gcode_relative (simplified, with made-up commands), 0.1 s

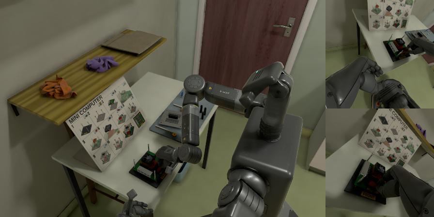R 396 28 60, 17 -4 -99, 96 -20 17, 0, tips 13 45 123, 16 55 127, 7 45 63, -10 43 56, -22 42 51. L 332 256 95, -42 -66 -62, -90 23 37, 20, tips 15 -29 124, 21 -64 125, 4 -64 125, -12 -65 122, -27 -67 109. Base. Camera 43 653 990, 37 -67 -64, -87 -49 0

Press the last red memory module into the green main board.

T1 G91 G1 X-0.1 Y0.0 Z-1.8
T2 G91 G1 X0.0 Y0.0 Z0.0 A0.0 B0.0 C0.0 S19.5
